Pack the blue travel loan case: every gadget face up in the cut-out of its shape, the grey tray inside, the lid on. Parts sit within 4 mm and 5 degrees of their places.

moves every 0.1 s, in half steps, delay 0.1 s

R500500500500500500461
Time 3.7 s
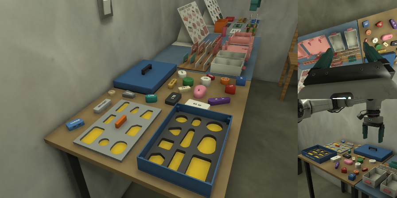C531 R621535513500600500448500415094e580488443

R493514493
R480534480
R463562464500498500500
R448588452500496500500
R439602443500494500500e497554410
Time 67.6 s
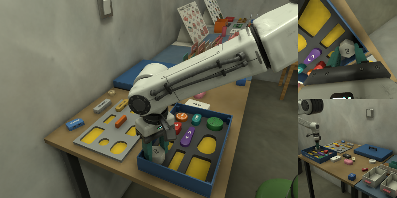C531 R500608359500600500415500447043e565506332

hold
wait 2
R500500500500500500510
R500500500500500500506
hold
hold
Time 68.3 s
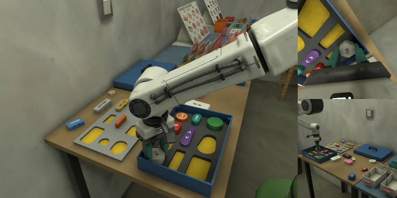C531 R500609359500600500415500447047e565507333

hold
hold
hold
hold
R500474502
R502448504
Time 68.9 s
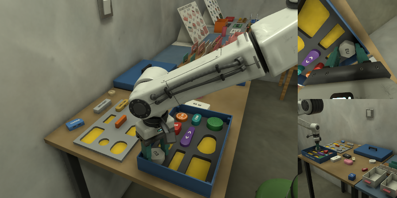C531 R500609359500600500415500447049e565507333

R507434511e505452489
R517438528500500500490e503452492
R534460562e500466496
R551486593e494486501
R561498609e483500508
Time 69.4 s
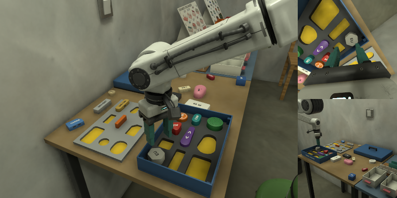C531 R504595366499600499415499447049e567497330

R564498613e473506513
R566500613e466512518
R566500613e458518523
R564500615e449526530
R564500615502498498500
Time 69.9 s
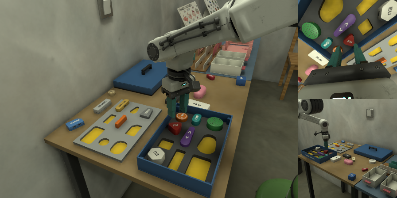C531 R520595396499600499415499447039e559499334

R564498613
R564498613
R566500615500500500500
R566500615
R564500613
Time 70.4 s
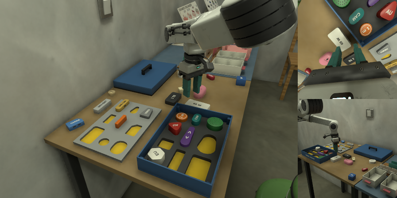C531 R537595427500600500416500446039e543512348

R564500613
R566500615
R564500615e458566636
R564500613500498500500e470560640
R564502613e487558643
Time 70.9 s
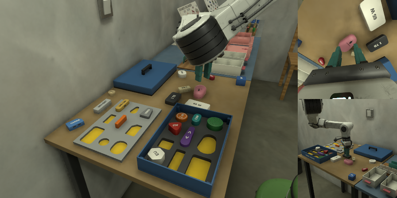C531 R555595458500600500416500446039e528531380

R566508613e501554643
R564514611
R556526600
R548536585
R531540555
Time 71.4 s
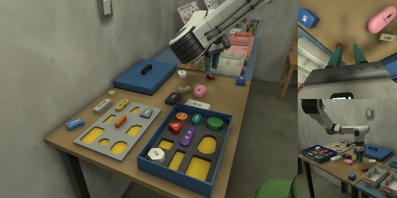C531 R571599488500600499416499445039e529545417

R513536527
R503522508
hold
R498500500
hold
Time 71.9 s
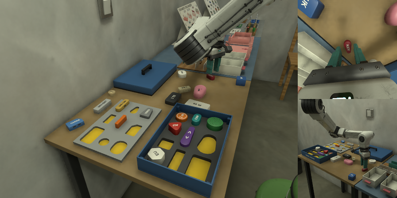C531 R576606495500600499416500445039e533549425

hold
hold
R500514500
R500530500
R500534500
R500526500500500500480e502502498
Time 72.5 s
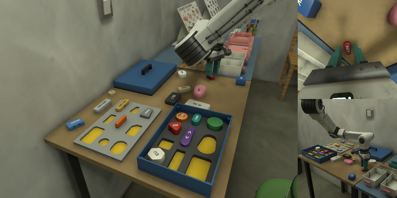C531 R575610495500600500416500445039e534550424

R500516500
hold
R500502500
R500500500
hold
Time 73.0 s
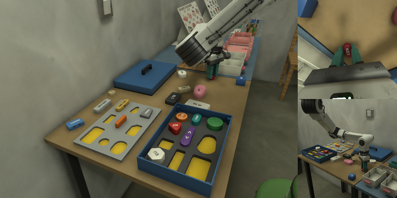C531 R575613495500600500416500445026e534551424

hold
hold
R500500500500500500490
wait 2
R491476493
R476452483500502500500
R445446460500506500500
R416454440500514500500
R396468426500524500500
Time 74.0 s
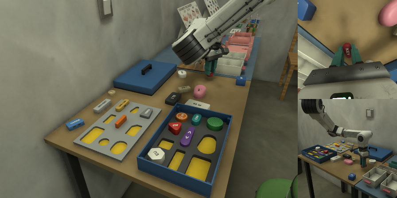C531 R569605491500600500415500447026e530547418

R392482420498532500500e463428396
R392492420498536500500e472426399
R392498420500538500500e484428403
R390500419500538500500
R390498419500538500500
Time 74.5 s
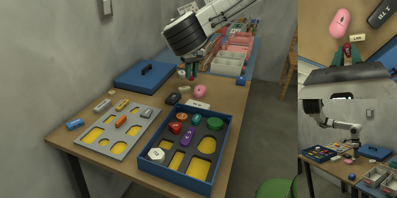C531 R541601470500600500404500474026e522528391

R390500421498540500500
R390500421500540500500
R390500421500540500500
R390500419500538502500
R390502421500540502500e510468467
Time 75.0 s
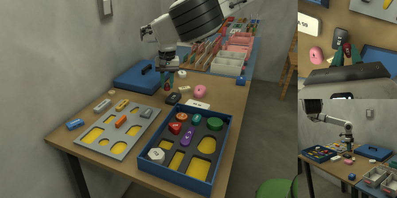C531 R511601448500600500400500509026e524514372

R392504422500540500500e507478477
R399510428500534500500e506490485
R412518434500528502500e505504493
R438524453500518502500e502512502
R465526474500510502500
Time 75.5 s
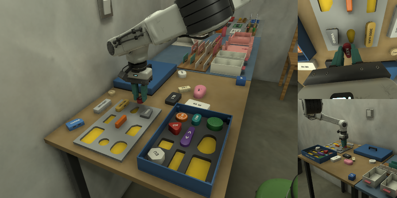C531 R484603428500600500409500540026e527510366

R487516490
hold
R500500500
hold
R500500502
R500506502
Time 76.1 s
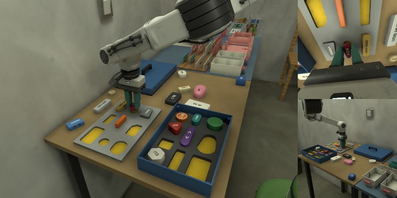C531 R479607424499600500410499544026e527513367

R500514502500502500500
R500518500
R500518500
R500516500
R500510500
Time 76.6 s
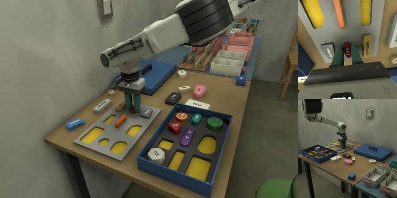C531 R479611424499600500411499545026e527515368

R500504500
hold
hold
R500500500500500500510
R500500500500500500506
hold
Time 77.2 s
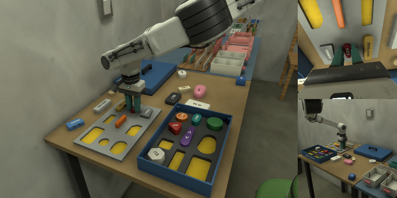C531 R479612425499600500411499545026e527516368

hold
hold
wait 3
R502474502500502500500
R509452507500506500500
R535452526500516500500e495466491
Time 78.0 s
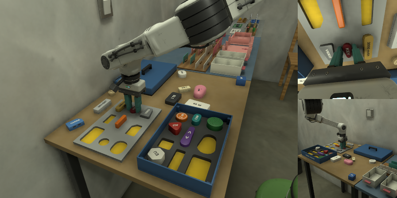C531 R479610425499600500411499546032e527515368

R566468548500528500503e494472497
R590482564500538500500e491484507
R603494572500544498500e484490520
R610500578500546498500
R610500579500546500500
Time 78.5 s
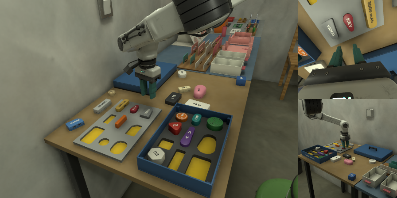C531 R497603438499600500427499568035e525509368

R610500579500546500500
R608502578500546498500
R601506572500544498500e473514574
R590508564500540498500e477514573
R566510548500530500500e485516560
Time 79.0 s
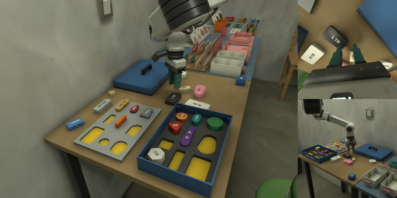C531 R526603459500600500462500592035e518511383

R542512531500518500500e493516541
R520508514
hold
R500500500
hold
R500502500
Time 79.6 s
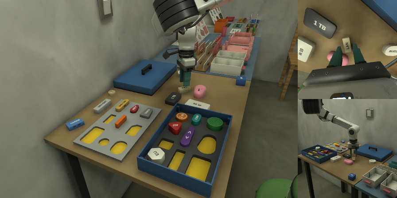C531 R536606466500600500476500597035e516514393

R500516500
R500530500
R500532500
R500526500500498500480
R500516500
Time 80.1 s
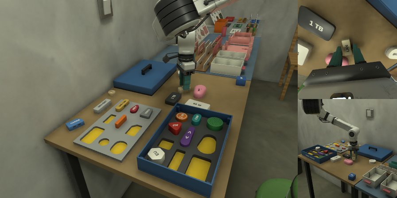C531 R536611466500600500476500597035e517517393

R500508500
hold
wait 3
R502500500500500500490
hold
hold
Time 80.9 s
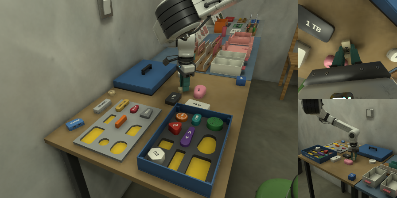C531 R536613466500600500475500597022e517519394

R500500500
R498488498
R493464495
R472446481500496500500
R439442461500488500500
R413454442500480500500
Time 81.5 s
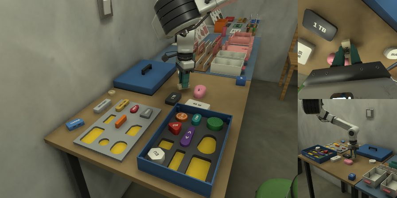C531 R533607464500600500474500597022e516514391

R399474433500472500500
R395490430500468500500e521476439
R393498428500466500500e520482449
R391498428500464500500
R393500428500464500500
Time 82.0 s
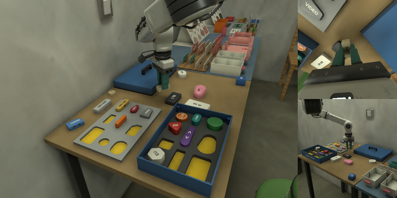C531 R507600447500600500451500587022e521506374

R393500428500464502500
R393500428500466502500e509504487
R393502428500466502500e502504498
R393504428500464502500
R399510433500466500500
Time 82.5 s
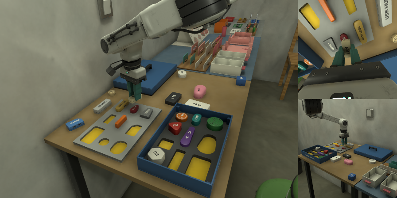C531 R478601427500600500425500566022e524507368

R408518438498470500500
R428526454498478502500
R456528473498486502500
R480522488
R494512497500498502500
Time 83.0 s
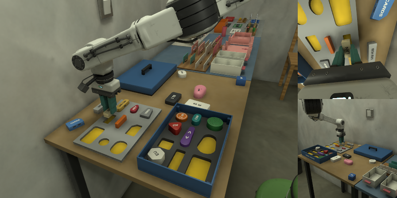C531 R457606413501600500411500546022e522514375

hold
hold
hold
hold
R500506500
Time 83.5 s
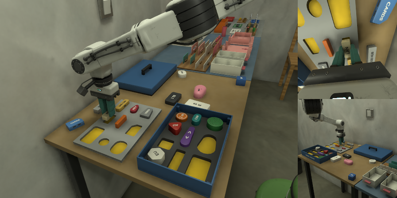C531 R456607412500600500411500545022e522515376

R500514500500502500500
R500518502
R500518502e497506510
R500514500
R500510500
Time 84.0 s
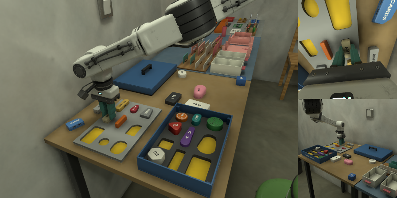C531 R456611413500600500411500546022e522517378

hold
R500500500
hold
hold
R500500500500500500510
R500500500500500500506
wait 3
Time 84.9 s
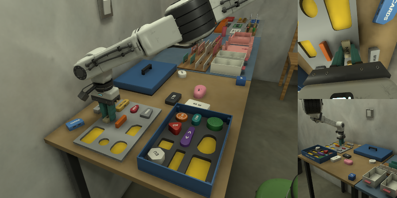C531 R456612413500600500411500546028e522518378

hold
hold
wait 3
R500478500
R500456504
R494442515
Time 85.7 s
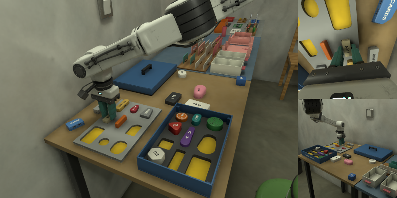C531 R456609413500600500411500546028e522517378

R486444532500500500511
R471464560
R461490581e464498587
R462510585500500498500
R464518573
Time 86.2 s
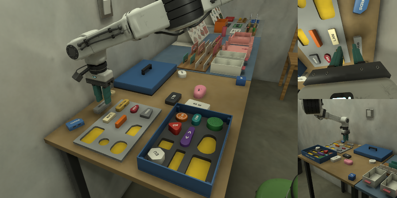C531 R449601427500600500411500546036e517512386

R478526549
R489526525
R495516507
hold
hold
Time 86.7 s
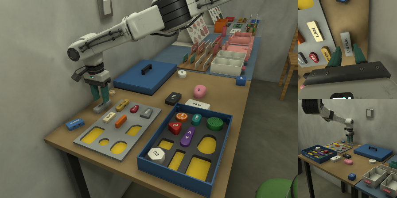C531 R445606436501600500411500546039e514517404

hold
R500512498
R500526498
R502528500
R502522500500500502480
R500514500
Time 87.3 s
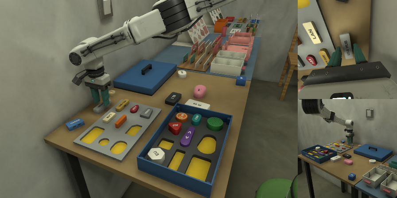C531 R445610436501600500411500546039e515520407

hold
R500502500
hold
hold
hold
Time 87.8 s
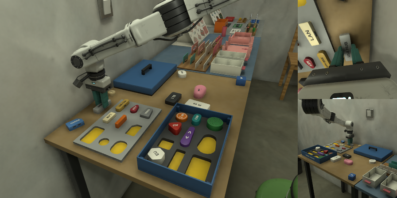C531 R444612436499600500411499546027e515521407

hold
R502500500500500500490
hold
hold
R500500500
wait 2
R504474498
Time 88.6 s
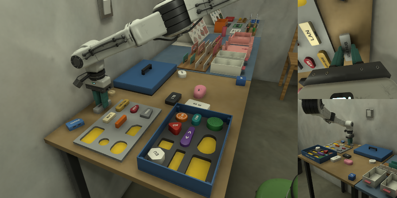C531 R445612436499600500411499546026e515521407

R513448488
R530432464e502448399
R550434444e514444380
R567446421e531450369
R580462408e547462370
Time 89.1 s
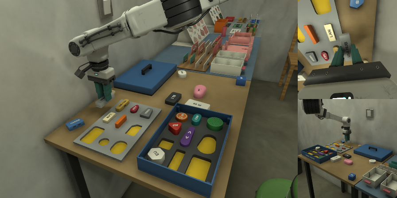C531 R452598427498600500411499546026e516511388

R587480401e561472374
R591490399e569480385
R589496399e574482396
R589498399e583488403
R589500399e598506408
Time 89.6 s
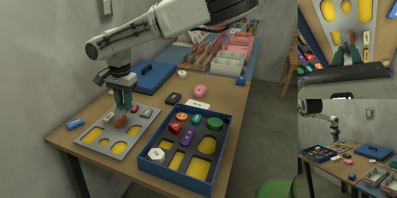C531 R476595401499600500411499546026e533503355

R591500399
R589500399
R587498399
R587500399e600480446
R587500401e603478453
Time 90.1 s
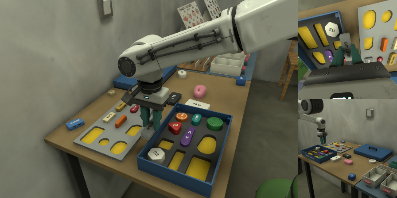C531 R499595374499600500411499546026e561503334

R575514417e587490467
R555534439
R530544466
R512544486
R502530496
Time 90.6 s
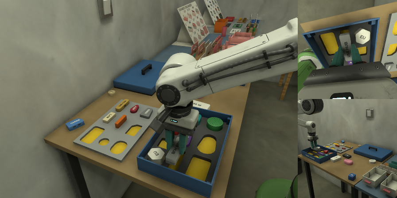C531 R514602357499600501411499546026e580503327

R500512500
hold
hold
R498508500
R498516500
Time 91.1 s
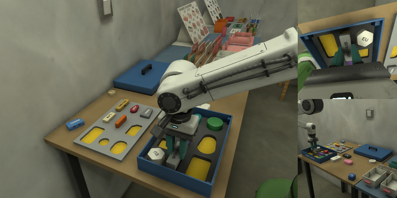C531 R514605357499600500411499546026e580505327

R500522500
R500522500
R500518500
R500512500
hold
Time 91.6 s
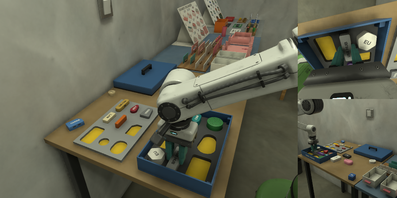C531 R514610357499600500411499546026e579509328

R500500500
hold
hold
R500500500500500500510
R500500500500500500506
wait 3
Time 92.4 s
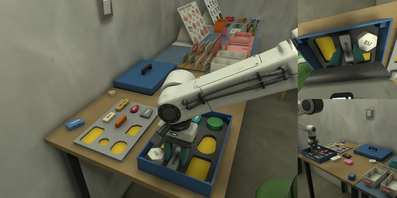C531 R514611357499600500411499546036e579509328

hold
hold
hold
R501476506
R502452518
R508442547
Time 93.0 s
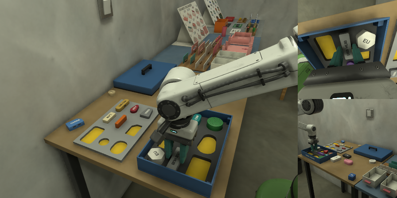C531 R514607358499600500411499546032e579508328

R514448583500500500521e476468501
R521466608e461482509
R530486619500498500500
R537498624
R539500624500498498500
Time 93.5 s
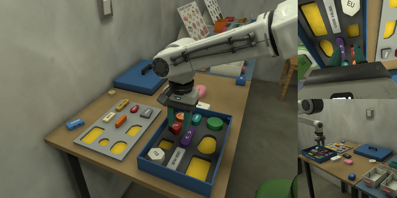C531 R519598383499600500411499545044e573503329

R543500622500496498500
R544498620
R548498619502498500500
R552500619502496500500
R556500616
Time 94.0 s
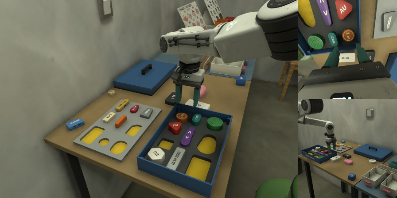C531 R531598416499600501410499543053e557514338

R562500613500496498500
R567500609
R573500606500498500500
R581500601500498500500
R588500594500496500500
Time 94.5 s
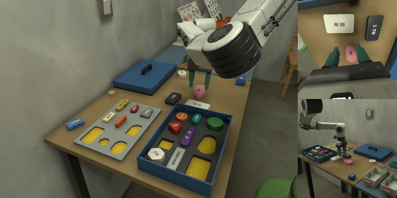C531 R549598445500600500409500540053e542531360

R595500587500496500500
R600498581500496500500
R605498572e483546627
R611500565500498500500e463512645
R616502557500498500500e464498657
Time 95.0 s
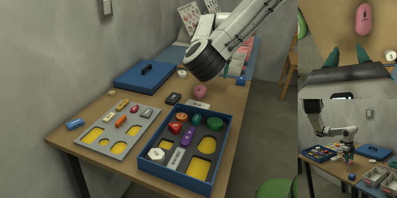C531 R575598467500600500407500538053e536549391

R617504549e499514647
R611512539500498498500e518518631
R598520529e520508614
R566526516502498500500e517504573
R535528506e513508527
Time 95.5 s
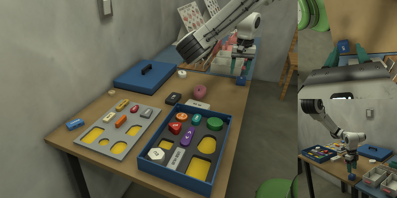C531 R604602478500600500407500536053e535551429

R512518503
hold
R500500500
hold
R500502500
R500512500
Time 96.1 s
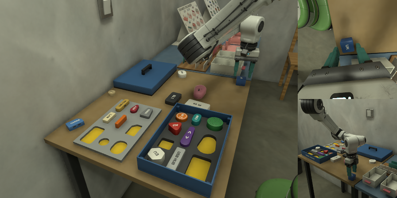C531 R606605479500600500406500535053e537553433

R498522498
R498524498
R500520500500500500480
R500514500
R500506500
